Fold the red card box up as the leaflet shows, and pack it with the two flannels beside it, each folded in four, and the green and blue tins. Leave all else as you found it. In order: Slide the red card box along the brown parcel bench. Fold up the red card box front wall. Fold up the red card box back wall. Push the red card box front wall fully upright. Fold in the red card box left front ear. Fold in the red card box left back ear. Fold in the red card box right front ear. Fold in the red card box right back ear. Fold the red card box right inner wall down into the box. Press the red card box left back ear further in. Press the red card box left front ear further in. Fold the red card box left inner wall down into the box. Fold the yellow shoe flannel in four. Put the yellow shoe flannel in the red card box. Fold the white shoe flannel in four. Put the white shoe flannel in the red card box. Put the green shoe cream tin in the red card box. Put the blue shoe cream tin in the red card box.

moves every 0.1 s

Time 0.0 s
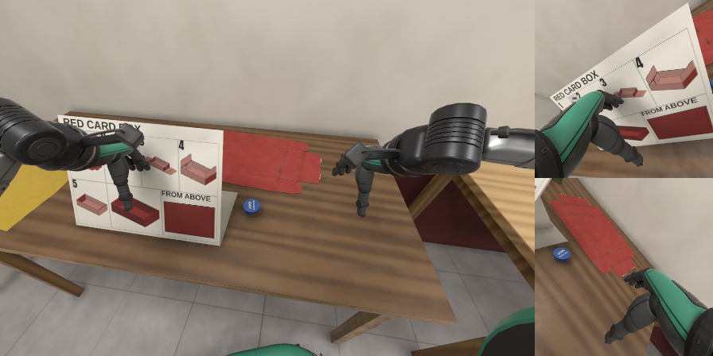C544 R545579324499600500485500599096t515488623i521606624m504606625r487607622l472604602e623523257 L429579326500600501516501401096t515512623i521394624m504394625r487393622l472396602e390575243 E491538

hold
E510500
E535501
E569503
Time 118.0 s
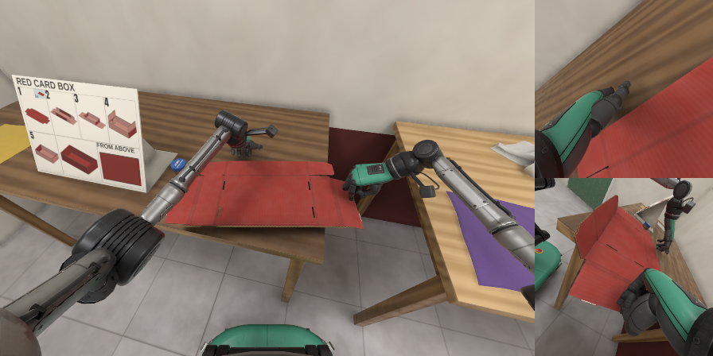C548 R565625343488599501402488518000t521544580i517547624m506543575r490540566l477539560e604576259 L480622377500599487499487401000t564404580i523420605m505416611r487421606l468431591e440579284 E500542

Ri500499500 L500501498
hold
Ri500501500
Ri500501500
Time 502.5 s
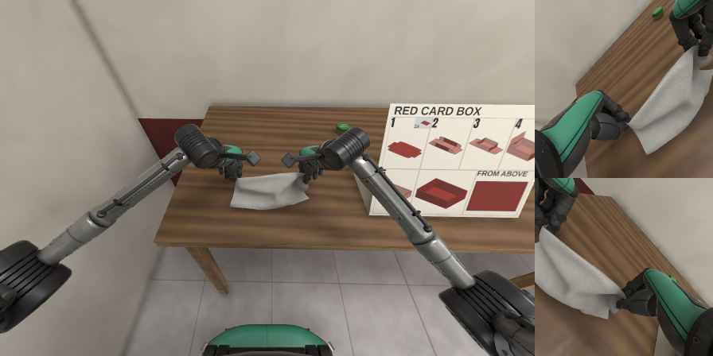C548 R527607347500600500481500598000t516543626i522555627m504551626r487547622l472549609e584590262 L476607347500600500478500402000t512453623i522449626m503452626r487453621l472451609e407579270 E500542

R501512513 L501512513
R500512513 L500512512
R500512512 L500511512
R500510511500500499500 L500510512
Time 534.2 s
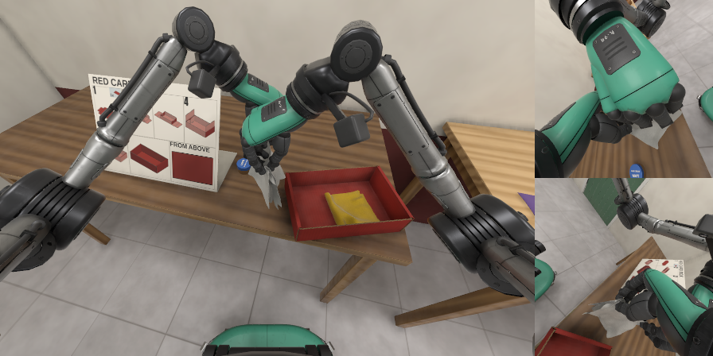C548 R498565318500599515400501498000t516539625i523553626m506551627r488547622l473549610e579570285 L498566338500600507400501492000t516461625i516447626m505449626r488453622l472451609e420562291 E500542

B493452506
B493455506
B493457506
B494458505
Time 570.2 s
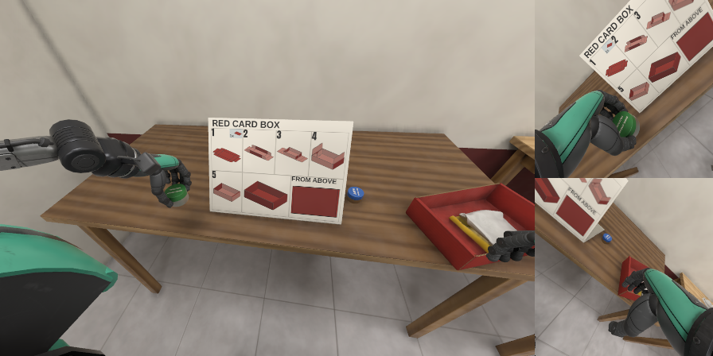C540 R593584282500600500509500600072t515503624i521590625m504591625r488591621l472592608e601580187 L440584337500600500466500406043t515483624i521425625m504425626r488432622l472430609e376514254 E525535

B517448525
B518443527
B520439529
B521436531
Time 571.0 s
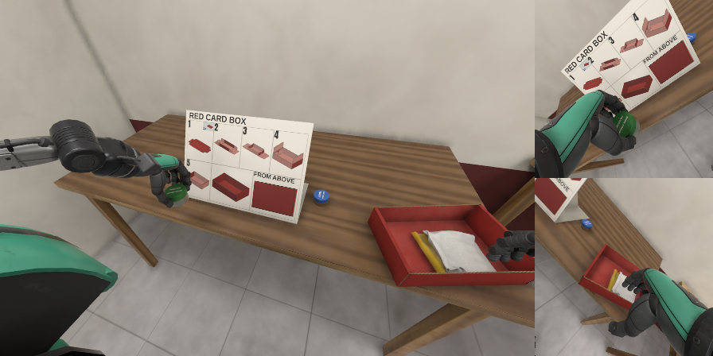C540 R593584282500600500509500600072t515503624i521590625m504591625r488591621l472592608e603580187 L440584337500600500466500406043t515483624i521425625m504425626r488432622l472430609e378514252 E525535

B517445527
B516450524
B514457520
B511465517
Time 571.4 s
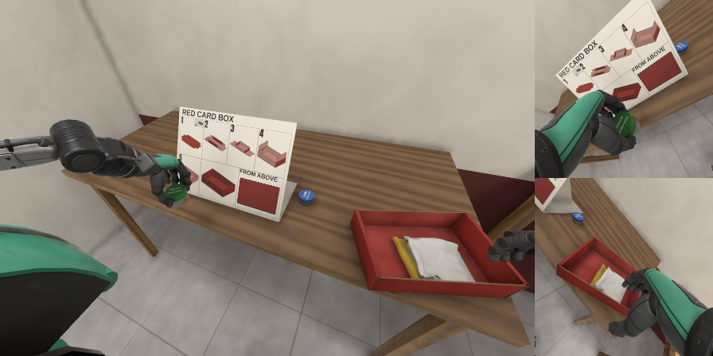C540 R593584282500600500509500600072t515503624i521590625m504591625r488591621l472592608e603580187 L440584337500600500466500406043t515483624i521425625m504425626r488432622l472430609e377514252 E525535

B508474512
B505484508
B502493503
hold
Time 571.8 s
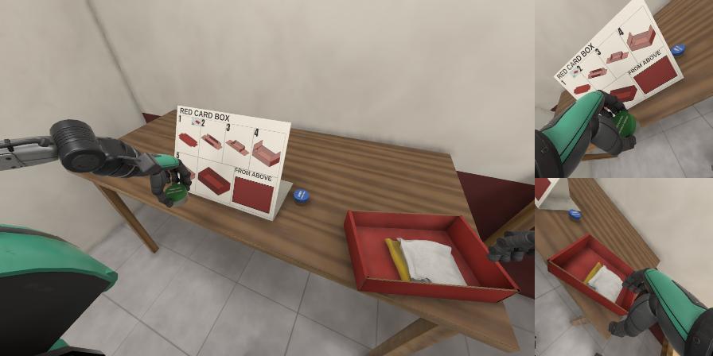C540 R593584282500600500509500600072t515503624i521590625m504591625r488591621l472592608e603580187 L440584337500600500466500406043t515483624i521425625m504425626r488432622l472430609e377514252 E525535

hold
hold
hold
hold
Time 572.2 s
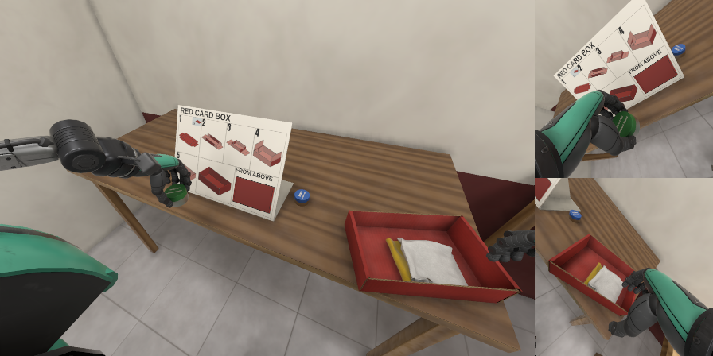C540 R593584282500600500509500600072t515503624i521590625m504591625r488591621l472592608e603580187 L440584337500600500466500406043t515483624i521425625m504425626r488432622l472430609e378514252 E525535

hold
hold
hold
E493501
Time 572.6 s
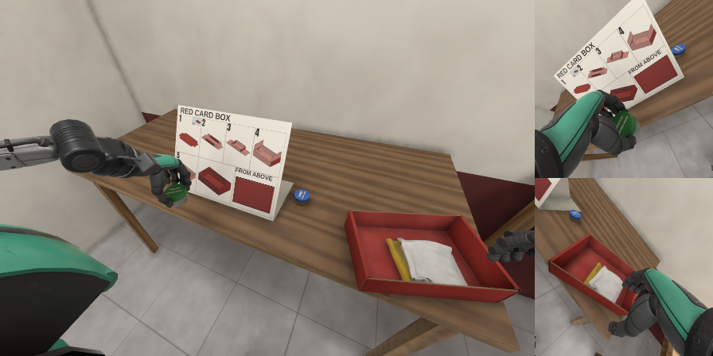C540 R593584282500600500509500600072t515503624i521590625m504591625r488591621l472592608e604580187 L440584337500600500467500406043t515483624i521425625m504425626r488432622l472430609e378514252 E525535

E471507
E439514
E412521
E401523
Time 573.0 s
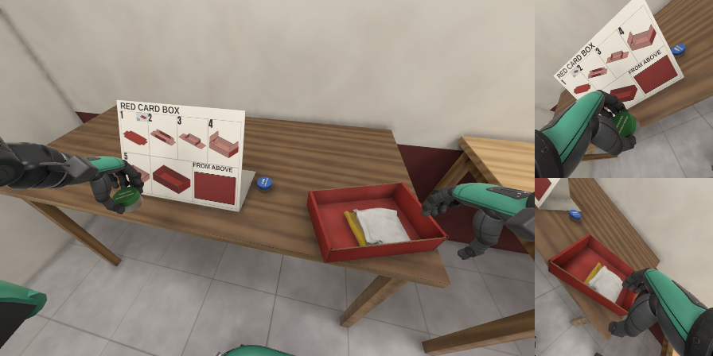C544 R576582305500600500483500599072t515503624i521590625m504591625r488591621l472592608e611579216 L414582319500600500492500400043t515483624i521425625m504425626r488432622l472430609e376512221 E510539

E412521
E441514
hold
hold
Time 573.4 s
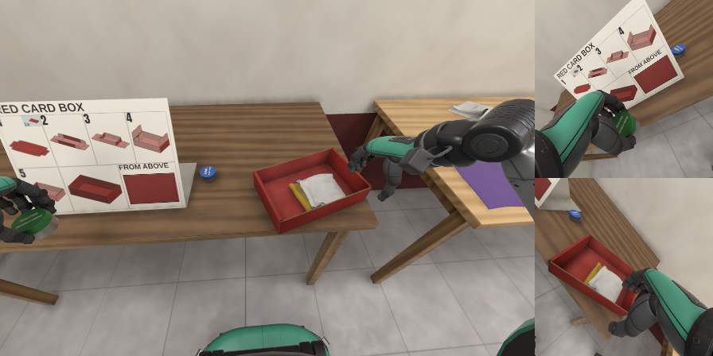C548 R554581322500600500459500591072t515503624i521590625m504591625r488591621l472592608e610578245 L394581296500600500517500401043t515483624i521425625m504425626r488432622l472430609e382511191 E495542

hold
hold
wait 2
R502500501 L508500509500502500500
R503500502 L517501518500504500500
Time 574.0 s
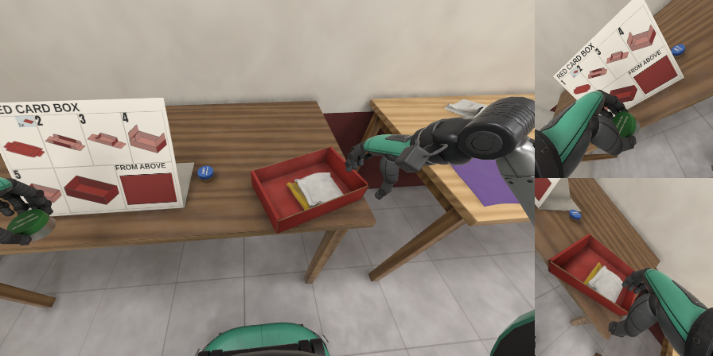C548 R554581323500600501458500591072t515503624i521590625m504591625r488591621l472592608e610578246 L395581296500600500517500401043t515483624i521425625m504425626r488432622l472430609e381512192 E495542

R503500502 L522503522500504500500
R504500502 L523503523500505500500
R505500502 L526502524500505500500
R505500502 L528502524501505500500
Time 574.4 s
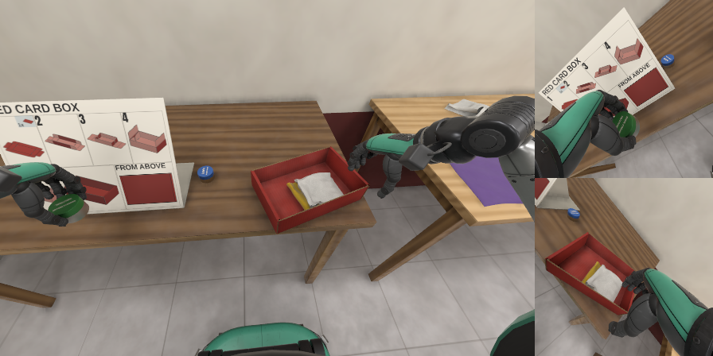C548 R555581324500600500458500591072t515503624i521590625m504591625r488591621l472592608e610578245 L403582305500600499510499401043t515483624i521425625m504425626r488432622l472430609e374519205 E495542

R505499503 L531503524501506500500
R505499503 L533503523500507500500
R505500503 L536504522500507500500
R506500503 L538504521501507500500
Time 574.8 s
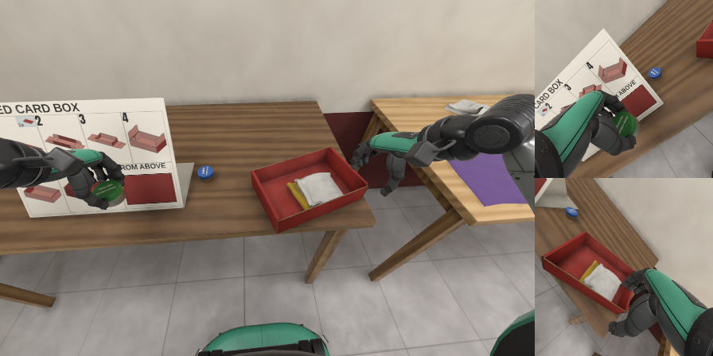C548 R557581325500600500458500591072t515503624i521590625m504591625r488591621l472592608e610577245 L417584315500600500501500400043t515483624i521425625m504425626r488432622l472430609e371530221 E495542

R506500503 L540504519501506500500
R506500503 L542504517500506500500
R506500503 L546504514500506500500
R506499504 L547504512500505500500e515523544
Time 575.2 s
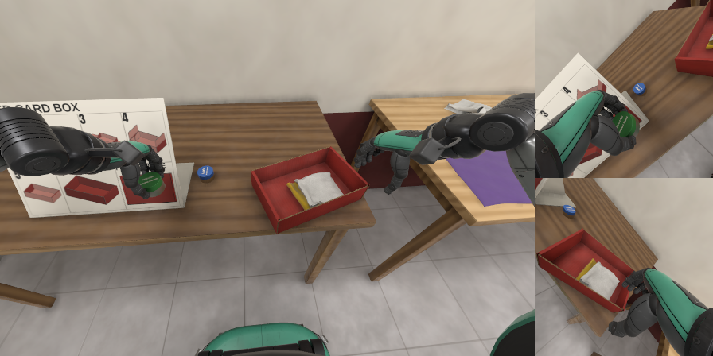C548 R560581326500600500458500591072t515503624i521590625m504591625r488591621l472592608e611577245 L437586324500600500491500400043t515483624i521425625m504425626r488432622l472430609e374543240 E495542

R507499504 L548505510500505500500
R507499503 L549504509501506500500
R506500503 L550505507501506500500
R506500503 L549505505500505500500
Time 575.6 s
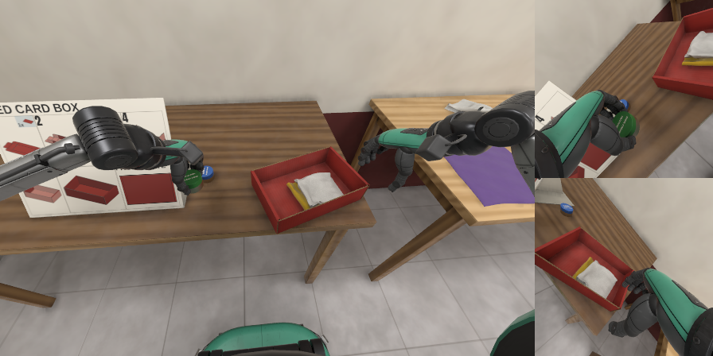C548 R563581328500600500458500591072t515503624i521590625m504591625r488591621l472592608e611577245 L458588328500600500483500402043t515483624i521425625m504425626r488432622l472430609e383553258 E495542

R506500503 L548505505500504500500
R506500503 L547505505501504500500
R506500503 L545505505501503500500
R506499503 L544505504500502500500e532507527
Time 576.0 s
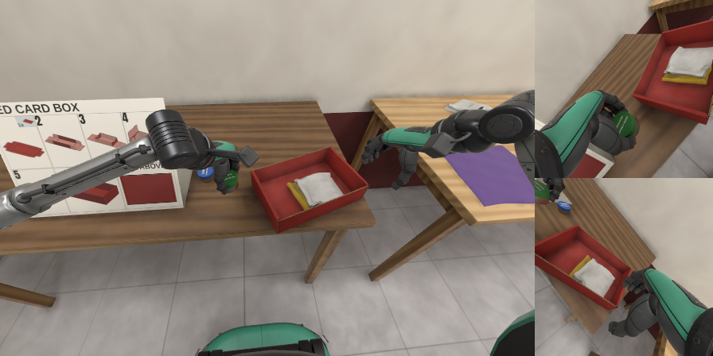C548 R566581329500600500458500591072t515503624i521590625m504591625r488591621l472592608e611577245 L479591330500600500477500403043t515483624i521425625m504425626r488432622l472430609e396559272 E495542

R506499503 L543505502500502500500
R506499503 L541505501
R505500502 L538506500500502500500
R504500502 L537505500
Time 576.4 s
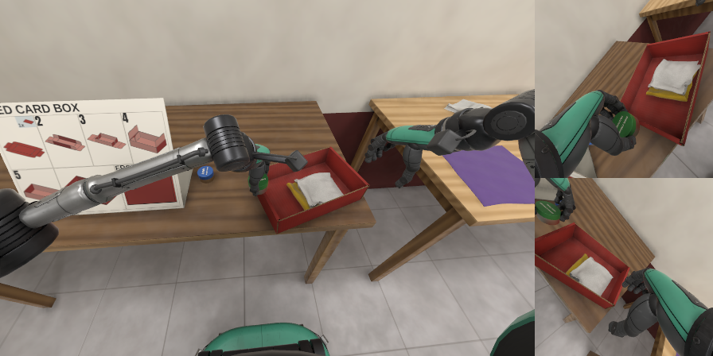C548 R568581331500600500458499591072t515503624i521590625m504591625r488591621l472592608e611576245 L497594331500600500474500403043t515483624i521425625m504425626r488432622l472430609e411562281 E495542

R504500502 L534504499501501500500
R504499502 L532504498501501499500
R504499502 L530504498e524500509
R503500502 L526504498500501500500
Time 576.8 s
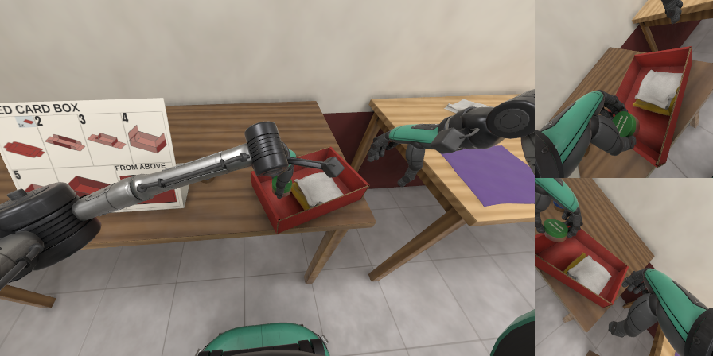C548 R570581332500600501458499591072t515503624i521590625m504591625r488591621l472592608e611576245 L511596331500600500473500404043t515483624i521425625m504425626r488432622l472430609e423564286 E495542

L515502499
hold
hold
hold
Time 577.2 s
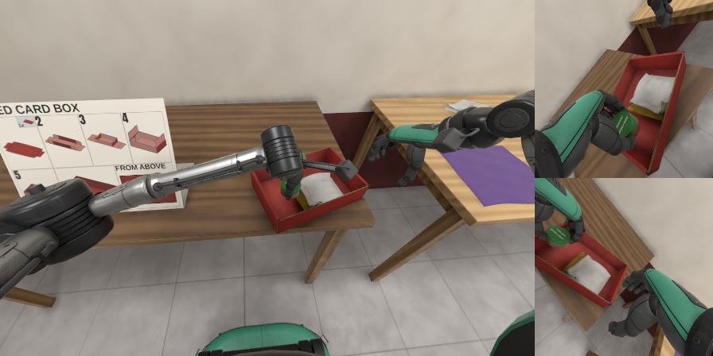C548 R570581332500600501458499591072t515503624i521590625m504591625r488591621l472592608e611576245 L515596330500600500473500404043t515483624i521425625m504425626r488432622l472430609e426564287 E495542

hold
hold
L500507500
L499516499
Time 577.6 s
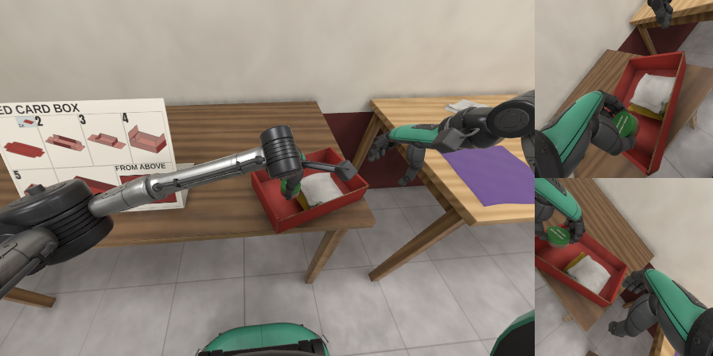C548 R570581332500600501458499591072t515503624i521590625m504591625r488591621l472592608e611576245 L515597330500600500472500404043t515483624i521425625m504425626r488432622l472430609e426564287 E495542

L498522498
R500499500 L499524499
L500526499
L500525500
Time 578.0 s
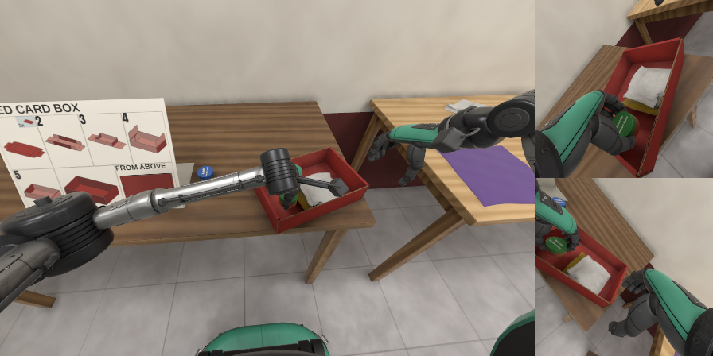C548 R570581332500600501458499591072t515503624i521590625m504591625r488591621l472592608e612576245 L515608330500600500472500404043t515483624i521425625m504425626r488432622l472430609e425568284 E495542

L500523499
L500519499
L500511500
hold
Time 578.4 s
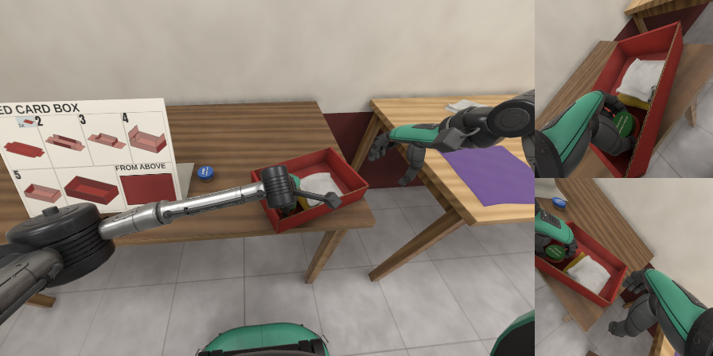C548 R570581332500600501458499591072t515503624i521590625m504591625r488591621l472592608e612576245 L514616330500600500473500404043t515483624i521425625m504425626r488432622l472430609e425572282 E495542

hold
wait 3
L500501500
L500502500
L500503499e499498501
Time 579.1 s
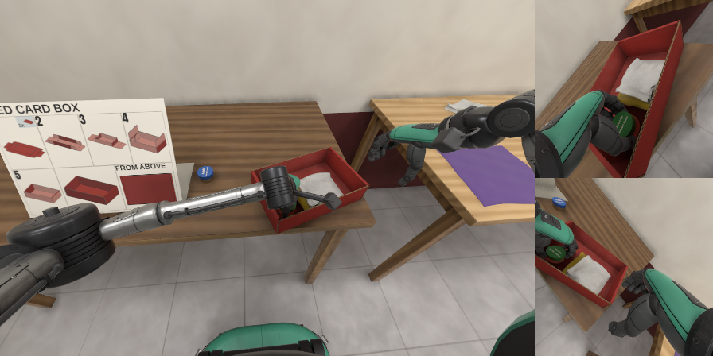C548 R570581332500600501458499591072t515503624i521590625m504591625r488591621l472592608e612576245 L514617330500600500473500404043t515483624i521425625m504425626r488432622l472430609e425572282 E495542

L500503499
L500502500
L500502500
L500502500
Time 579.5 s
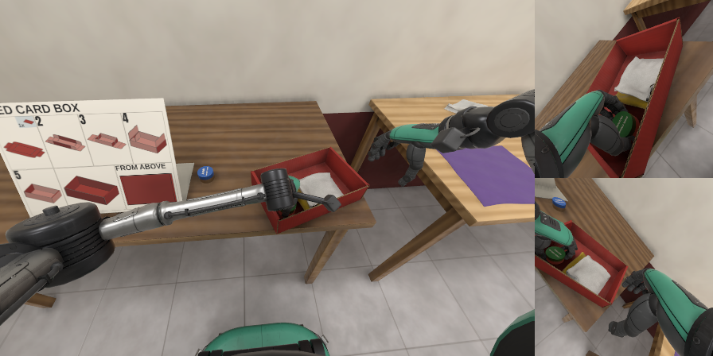C548 R570581332500600501458499591072t515503624i521590625m504591625r488591621l472592608e612576245 L515618330500600500472500404043t515483624i521425625m504425626r488432622l472430609e425571282 E495542

L500502500
L500502500
hold
L500499500
hold
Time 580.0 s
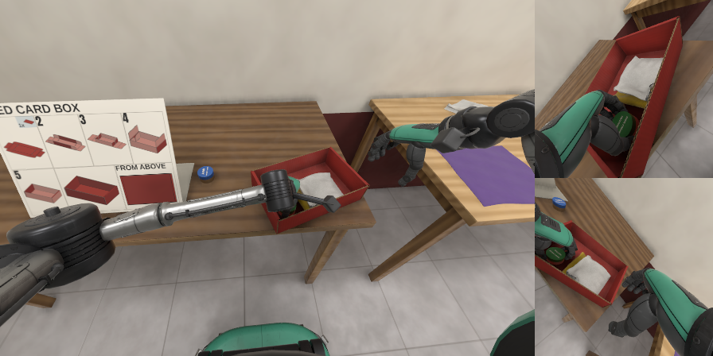C548 R570581332500600501458499591072t515503624i521590625m504591625r488591621l472592608e612576245 L515619330500600500473500404043t515483624i521425625m504425626r488432622l472430609e425572282 E495542

L500500500
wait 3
Lt501484497i500511498m500506498
Lt500493499i500505499m500503499
Lt500501500i500499500m500499500
Lt500501500r500499500l500499500
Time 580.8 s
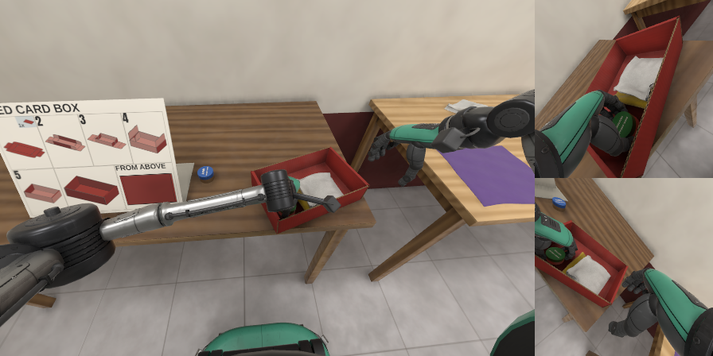C548 R570581332500600501458499591072t515503624i521590625m504591625r488591621l472592608e612576245 L515619330500600500473500404044t515484624i521425625m503425625r488432622l472430609e425572282 E495542

Lt500501500i500498500m500498500r500497500l500497500
Lt500501500i500498500m500497500r500496500l500496500
Lt500504500i500496500m500495500r500494500l500494500
Lt500506500i500493500m500493500r500487500l500487500
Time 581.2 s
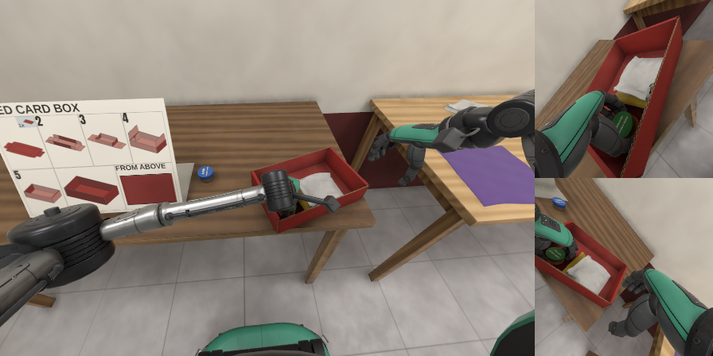C548 R570581332500600501458499591072t515503624i521590625m504591625r488591621l472592608e612576245 L515619330500600500473500404053t515488624i521421625m503420626r488426622l472424609e425572282 E495542

Lr500488500l501490500
Lt500502500
Ll500497500
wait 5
L500499500
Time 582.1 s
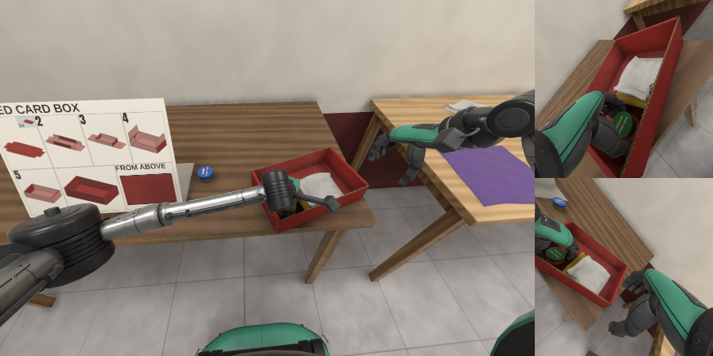C548 R570581332500600501458499591072t515503624i521590625m504591625r488591621l472592608e612576245 L515619330500600500473500404060t515491624i521416625m503416626r488415622l472413609e425572282 E495542

L500491500
L500481500
L500475500
L499472500
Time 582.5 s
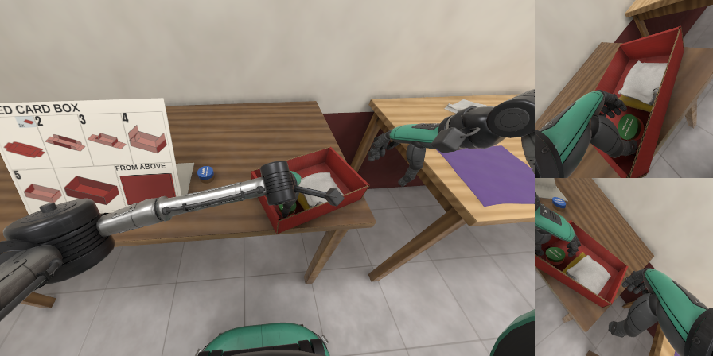C548 R570581332500600501458499591072t515503624i521590625m504591625r488591621l472592608e612576245 L515612330500600500473500404061t515491624i521416625m503416626r488415622l472413609e425570283 E495542

L498469499
L497466498
L498476499e498489506
L499490500
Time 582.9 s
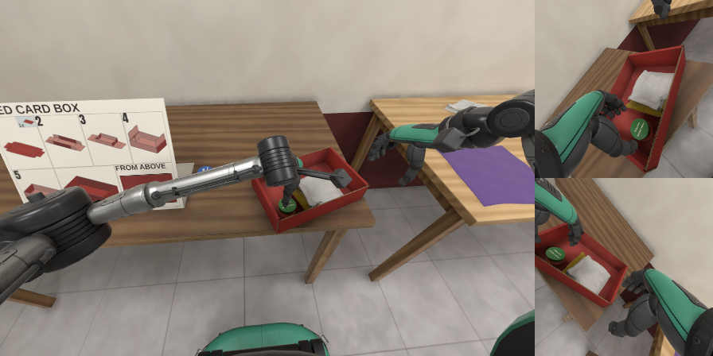C548 R570581332500600501458499591072t515503624i521590625m504591625r488591621l472592608e612576245 L514600330500600500473500404061t515491624i521416625m503416626r488415622l472413609e425565286 E495542

hold
hold
R490500503r500501500 L495492498
R480500507t500499500i500501500m500501500 L489486497
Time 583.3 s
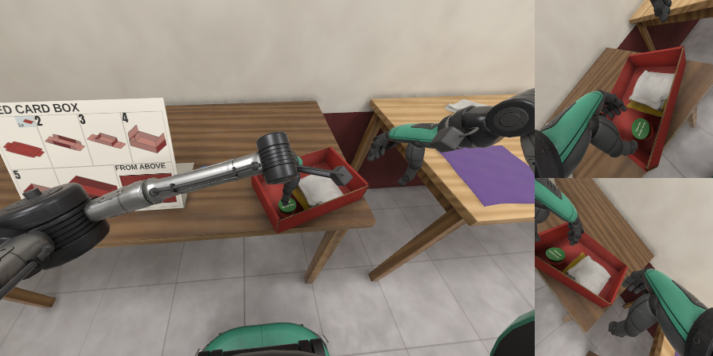C548 R569581333500600500458499591072t515503624i521590625m504591625r488591621l472592608e611576246 L513598329500600500472500404061t515491624i521416625m503416626r488415622l472413609e424565286 E495542

R475500510 L480486498500499500500
R474501512500499500500 L472489498
R472503512 L462491498499498500500
R470504513 L456493498
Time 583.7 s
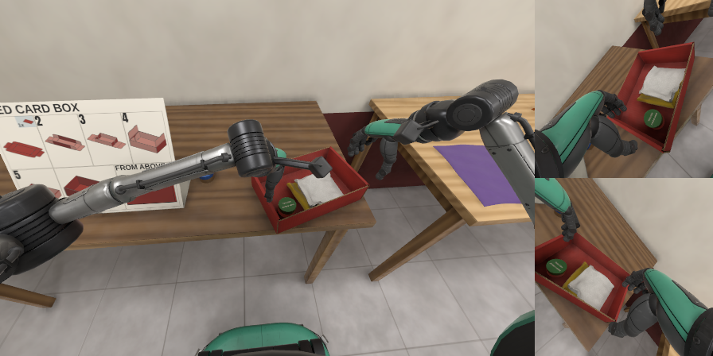C548 R557582337500600500457500590074t515502624i521591625m504591625r488592621l472592608e609575255 L501593328500600500474500403061t515491624i521416625m503416626r488415622l472413609e414563283 E495542

R468505514501499500500 L451494498500498500500e458491478
R467506515 L448495497500498500500
R465507515501499501500 L449496495
R464508514 L451497493499498500500
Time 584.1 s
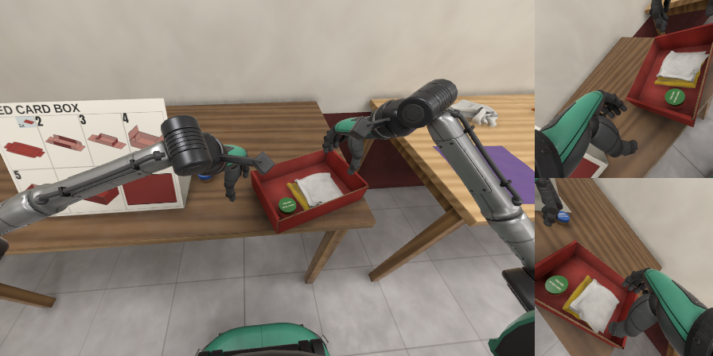C548 R545584343500600500456500590074t515502624i521591625m504591625r488592621l472592608e601578265 L482591327500600500477500403061t515491624i521416625m503416626r488415622l472413609e396559271 E495542

R462506513500499500500 L454496492500497500500
R460505513 L457497491500496500500
R459505513501499500500 L458497490499495500500
R458505513 L458497490499495500500
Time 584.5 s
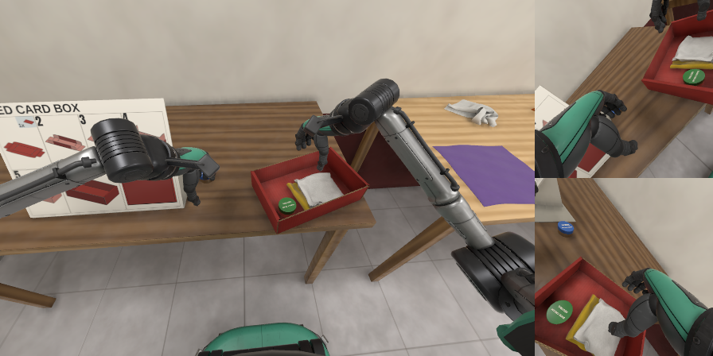C548 R526588350500600500455500589074t515502624i521591625m504591625r488592621l472592608e589580276 L460589323501600500482500402061t515491624i521416625m503416626r488415622l472413609e382554256 E495542

R457504512 L459497490500496500500
R456503512 L460498490500496500500
R455504511 L460498489500496501500
R455504510 L461498489500496501500
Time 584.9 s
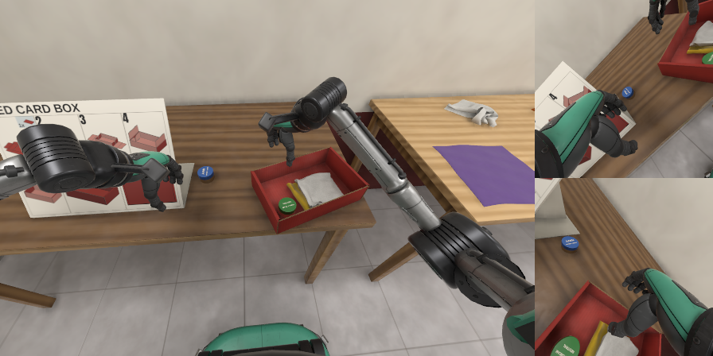C548 R507590355500600500455500589074t515502624i521591625m504591625r488592621l472592608e575580284 L443588319500600500488500401061t515491624i521416625m503416626r488415622l472413609e374544240 E495542

R456504509 L464498489500496500500
R457504509 L465498490500496500500
R458505508e471492511 L466499490499496500500
R459506507e477487513 L468499489499496500500
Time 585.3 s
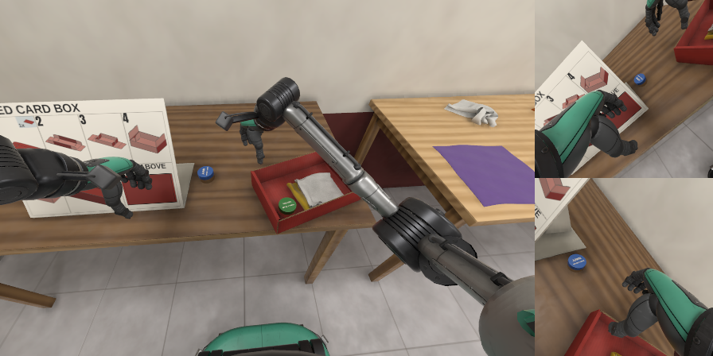C548 R490591359500600500455500589074t515502624i521591625m504591625r488592621l472592608e561577290 L429588315500600500493500400061t515491624i521416625m503416626r488415622l472413609e371533224 E495542

R461507506501499501500e478488511 L471499489500497500500
R463508505 L473499490500497500500
R465509503 L475499490500497500500e504484477
R467512503 L478500491500497500500
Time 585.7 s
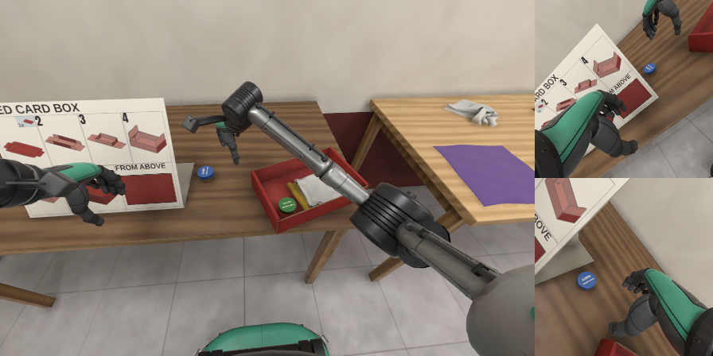C548 R473594361500600500454500589074t515502624i521591625m504591625r488592621l472592608e549573293 L416587310500600500498500400061t515491624i521416625m503416626r488415622l472413609e372523213 E495542

R469514502 L487499495
R470515501e479492502 L495500498
R473516501e484487505
R475515501e486484506
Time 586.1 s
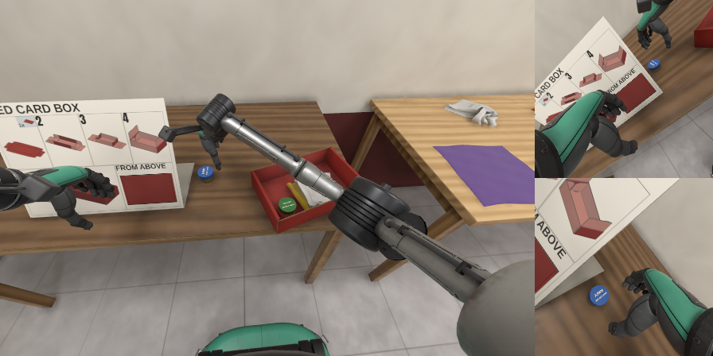C548 R458602362500600500454500589074t515502624i521591625m504591625r488592621l472592608e540569294 L412588308500600500500500400061t515491624i521416625m503416626r488415622l472413609e373521210 E495542

R477514500e486485504
R480513500e486488502
R488507500
hold
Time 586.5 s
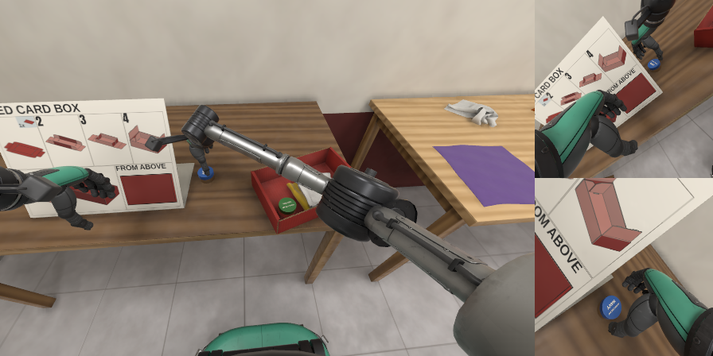C548 R449607362500600500454500589074t515502624i521591625m504591625r488592621l472592608e534564296 L412588308500600500500500400061t515491624i521416625m503416626r488415622l472413609e373522210 E495542

L501499500
hold
hold
hold
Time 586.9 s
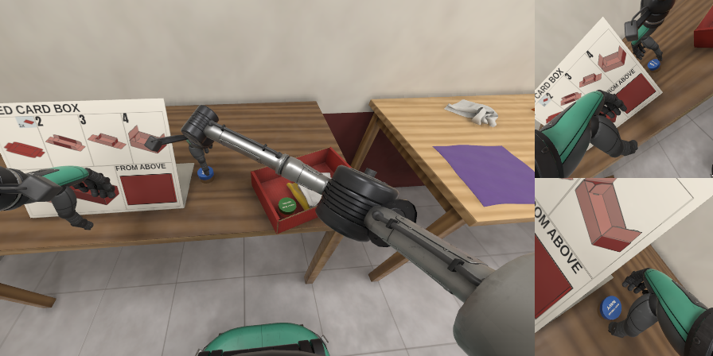C548 R449607362499600500454500589074t515502624i521591625m504591625r488592621l472592608e534564295 L412588308500600500500500400061t515491624i521416625m503416626r488415622l472413609e373522210 E495542

R500507499e502499502
R501514498e504498502
R501519499e503498502
R501520499e501497502
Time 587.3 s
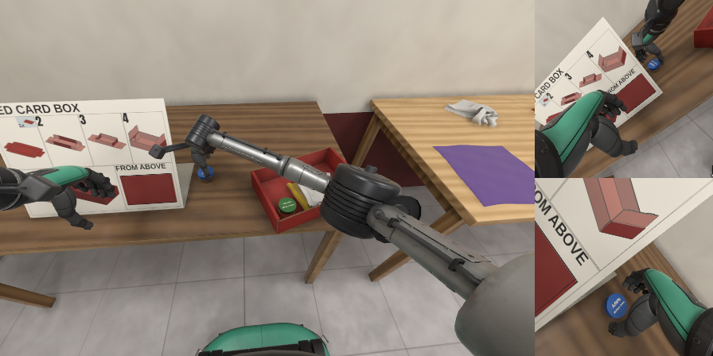C548 R449613362500600500454500589074t515502624i521591625m504591625r488592621l472592608e535563296 L412588308500600500500500400061t515491624i521416625m503416626r488415622l472413609e373521210 E495542

R501519499e501498502
R500515500e500497501
R500509500e499498501
hold
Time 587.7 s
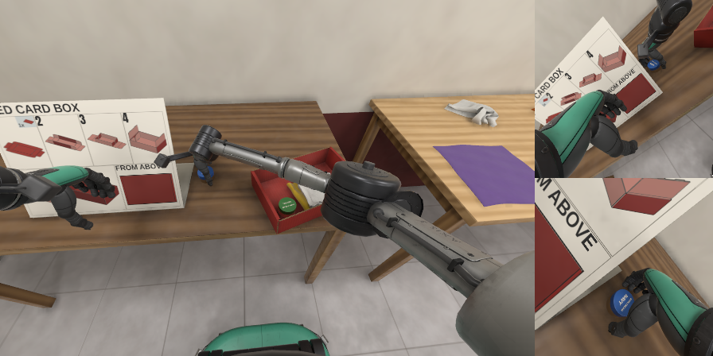C548 R449619362500600500454500589074t515502624i521591625m504591625r488592621l472592608e535562297 L412588308500600500500500400061t515491624i521416625m503416626r488415622l472413609e373522210 E495542

hold
hold
Rt500508500i500494500m500494500r500494500l500494501
Rt500513500i500488500m500489500r500488500l500489501
Rt500513500i500488500m500488500r500487500l500489500
